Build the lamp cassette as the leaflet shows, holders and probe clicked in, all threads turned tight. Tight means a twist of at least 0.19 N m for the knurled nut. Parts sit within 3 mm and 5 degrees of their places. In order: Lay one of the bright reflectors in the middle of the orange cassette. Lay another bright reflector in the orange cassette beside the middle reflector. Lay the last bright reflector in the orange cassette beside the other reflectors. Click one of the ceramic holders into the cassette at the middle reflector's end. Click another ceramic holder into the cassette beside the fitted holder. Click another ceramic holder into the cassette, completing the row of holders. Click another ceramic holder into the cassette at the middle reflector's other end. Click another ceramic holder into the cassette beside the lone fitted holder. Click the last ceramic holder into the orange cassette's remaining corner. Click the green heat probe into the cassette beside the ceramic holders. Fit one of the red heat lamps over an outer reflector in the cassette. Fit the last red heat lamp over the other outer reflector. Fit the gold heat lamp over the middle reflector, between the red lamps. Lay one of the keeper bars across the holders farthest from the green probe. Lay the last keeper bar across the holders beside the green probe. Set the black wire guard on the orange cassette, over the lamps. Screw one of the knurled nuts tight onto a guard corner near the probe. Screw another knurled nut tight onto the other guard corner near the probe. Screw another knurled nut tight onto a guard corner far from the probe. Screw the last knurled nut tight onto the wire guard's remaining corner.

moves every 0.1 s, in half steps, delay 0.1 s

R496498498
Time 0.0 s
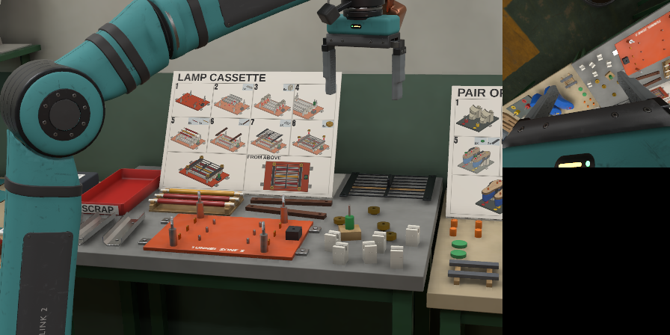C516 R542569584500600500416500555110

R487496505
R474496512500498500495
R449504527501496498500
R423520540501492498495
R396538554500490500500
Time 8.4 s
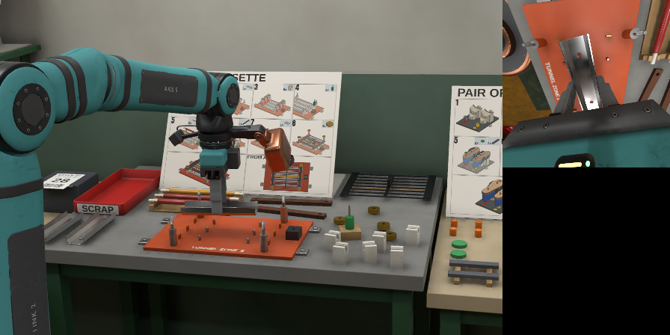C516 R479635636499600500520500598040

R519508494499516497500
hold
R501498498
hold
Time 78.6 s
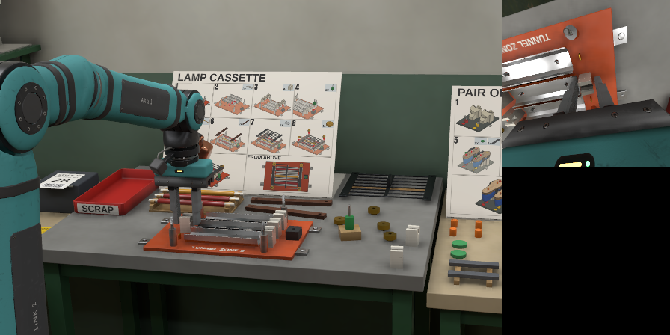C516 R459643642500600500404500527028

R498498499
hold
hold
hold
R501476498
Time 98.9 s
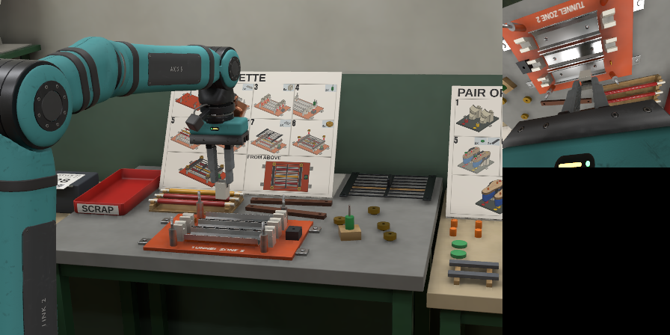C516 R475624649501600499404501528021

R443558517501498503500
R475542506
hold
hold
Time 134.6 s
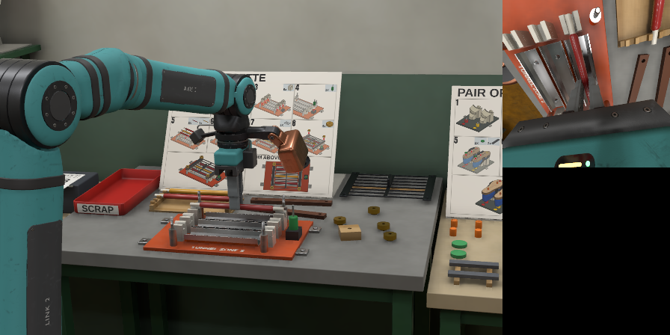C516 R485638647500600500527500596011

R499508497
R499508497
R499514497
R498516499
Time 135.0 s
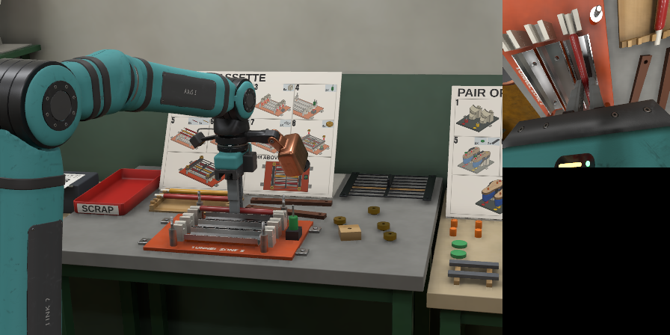C516 R485640647500600500527500596011

R498514499
hold
hold
hold
R501504498500500500510
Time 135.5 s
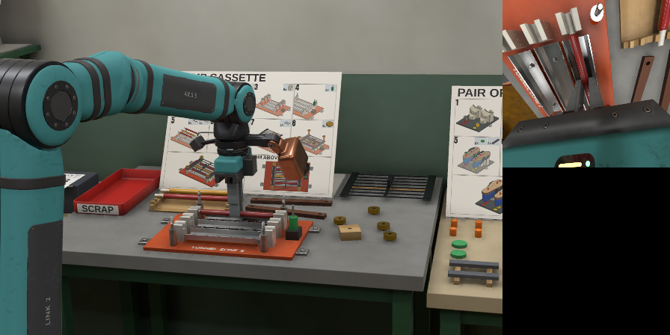C516 R484641647500600500527500596011

R501504498500500500509
hold
hold
hold
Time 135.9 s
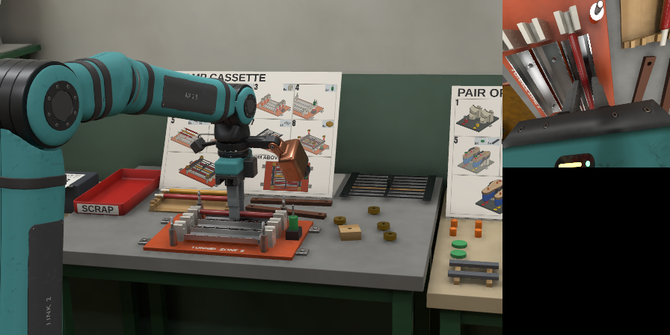C516 R485642647500600500527500596021

hold
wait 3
R498474499
R496450503
R485424522
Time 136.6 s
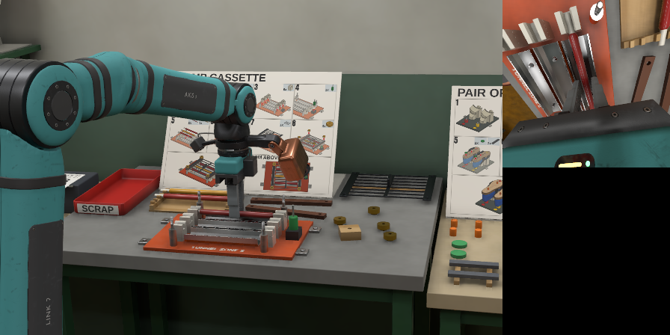C516 R485639647500600500527500596020

R468414547
R445428585500498500500
R427450618500498500503
R414476641
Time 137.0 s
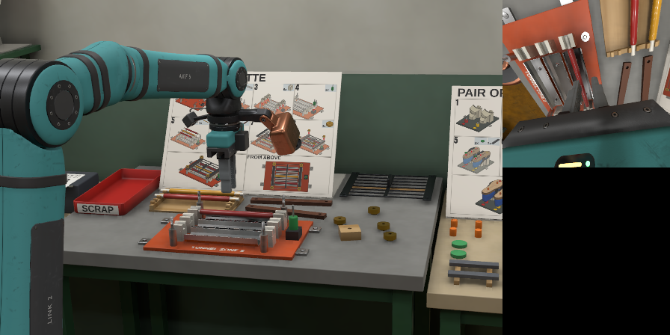C516 R480629655501600500527500596021

R408494649
R413520638
R424540619
R446554583
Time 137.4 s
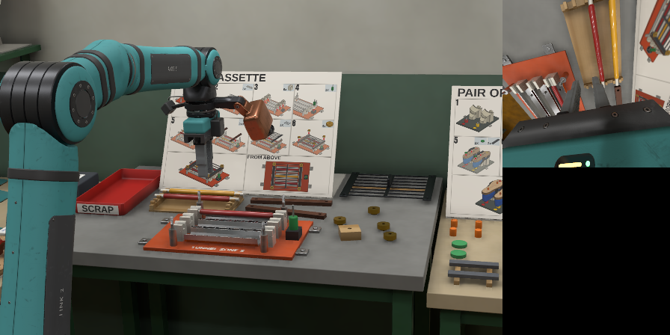C516 R466628678501600499526500596023

R467556549
R486540520502498501500
R496522505
hold
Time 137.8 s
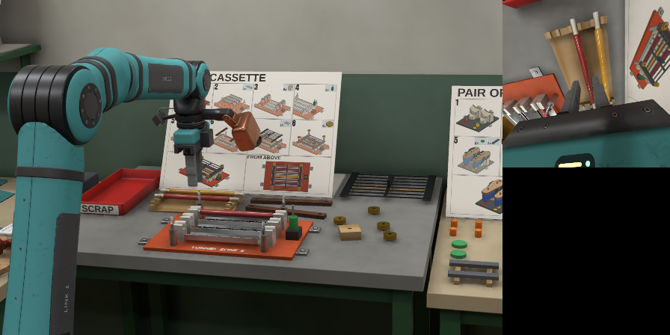C516 R461637686501600500526500597023

hold
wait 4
R504496497
hold
hold
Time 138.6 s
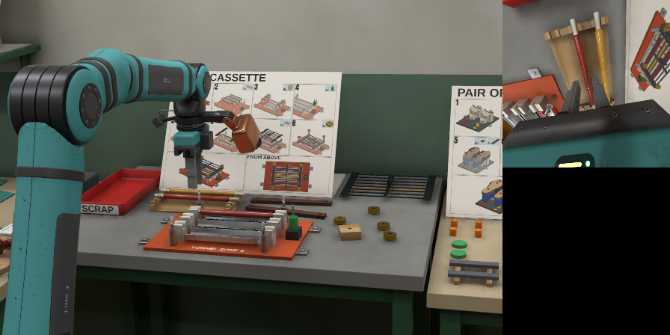C516 R461637686501600500525500597023

hold
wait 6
R499512497
R499526497500502500500
R499536497
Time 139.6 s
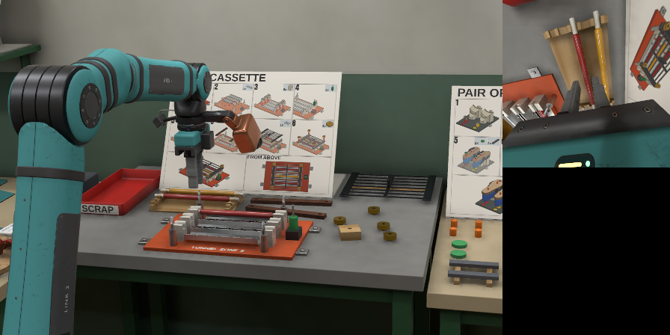C516 R461638686501600500526500597023

R501536498
R501530498
R501522498
R501512498
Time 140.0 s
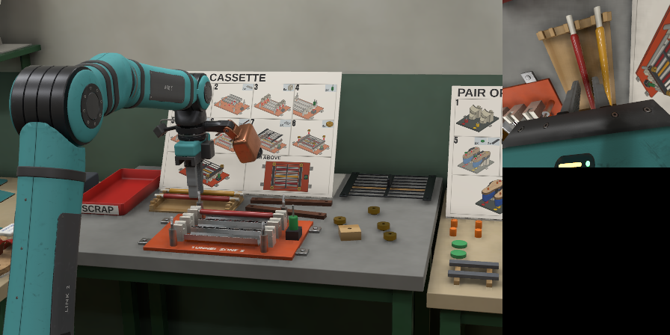C516 R461643686501600500526500596023

hold
hold
R501498498500500500485
hold
hold
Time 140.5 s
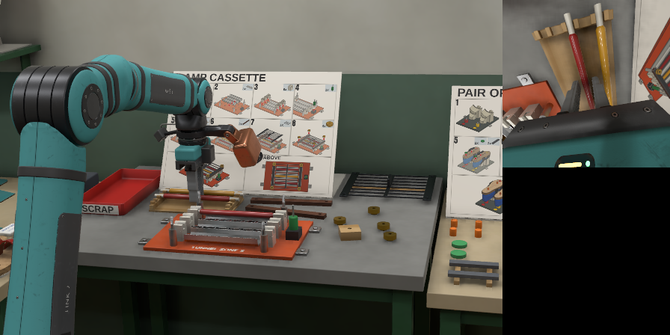C516 R461645687501600500526500596023

hold
hold
hold
hold
hold
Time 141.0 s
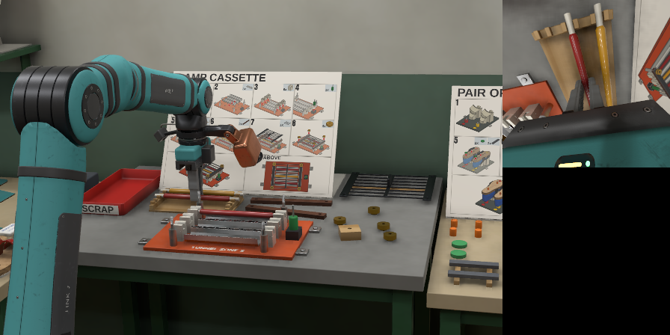C516 R461645687501600500526500596011

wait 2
R499478497
R501458494
R504428482
R510412465
R520414432
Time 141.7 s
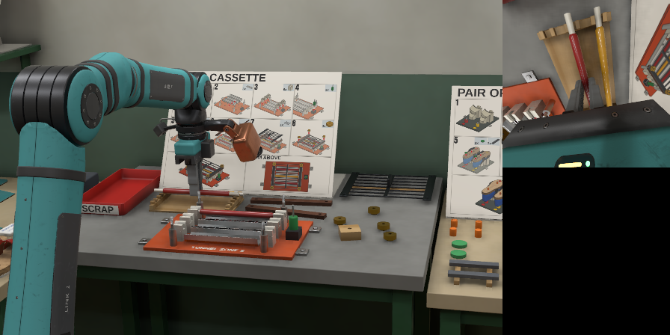C516 R461639686501600500526500596011

R529428399
R537454369
R542474354
R544490346
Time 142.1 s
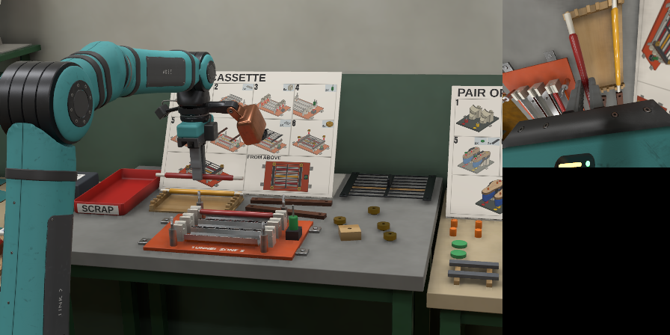C516 R466628670500600500526500596011

R545496344
R544498341
R542500345
R541506356
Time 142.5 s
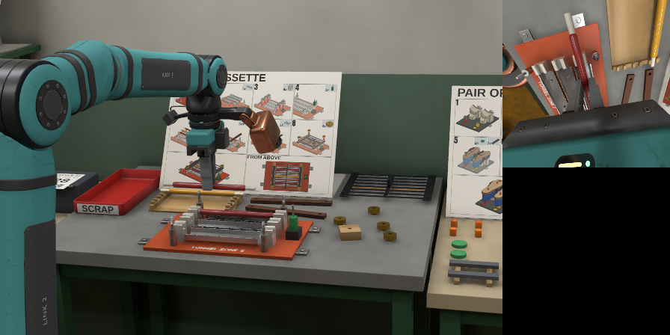C516 R473628646500600500526500596011

R534516374
R527526408
R515530441
R509524469
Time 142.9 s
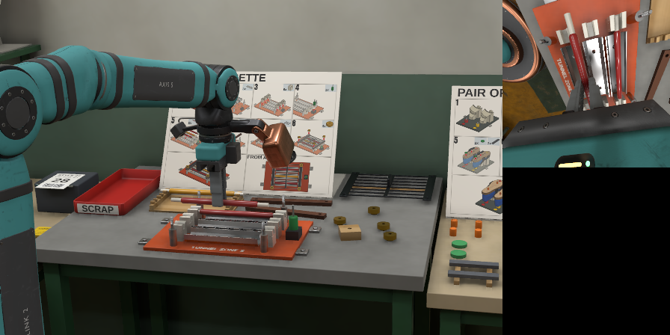C516 R478631627500600500526500596011

hold
hold
hold
hold
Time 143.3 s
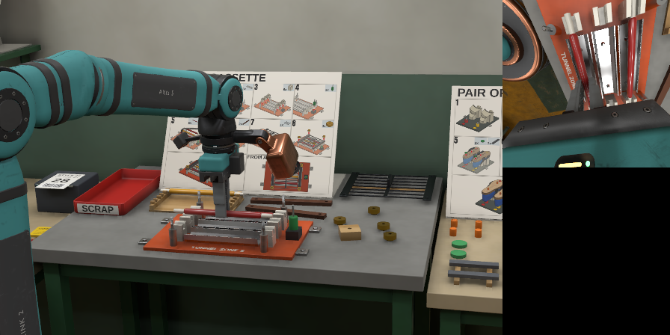C516 R479633625500600500526500596011

hold
R498498499
R497498501
hold
hold
hold
R499498497
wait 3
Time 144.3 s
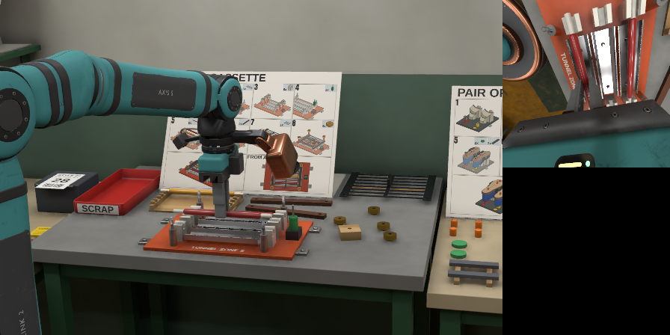C516 R479634625500600500526500596011

hold
R499510497
R499520497
R499526497
R499524497
R498516499
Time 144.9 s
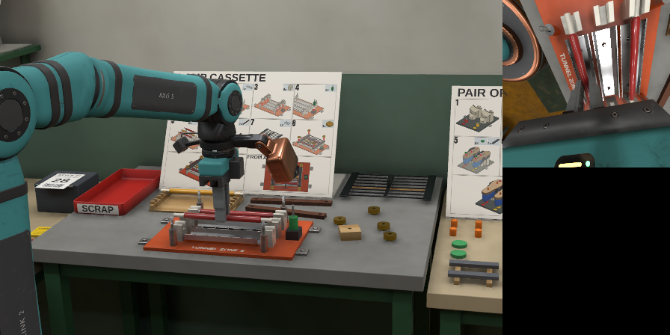C516 R479637625500600500526500596011

R498510499
R498508499
R499510497
R501514498
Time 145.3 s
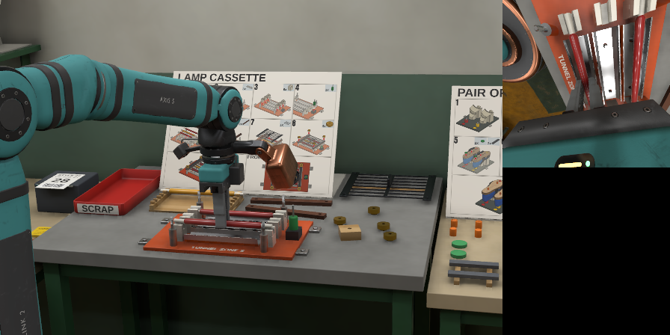C516 R478639625500600500526500596011

R501516498
R500514500
R498506499
hold
